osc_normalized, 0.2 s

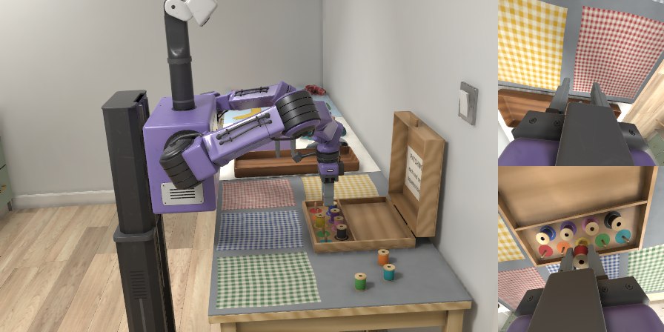R 449 22 96, 0 -1 -100, 0 -100 1, 26. L 348 339 140, 0 0 -100, -100 1 0, 42. Base. Camera 230 -1493 762, -1 94 -34, 100 -1 -5

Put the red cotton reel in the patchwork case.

[-0.052, 0.228, 0.000, 0.000, 0.000, 0.000, 0.54, 0.000, 0.000, 0.000, 0.000, 0.000, 0.000, 0.11, 0.000, 0.000, 0.000]
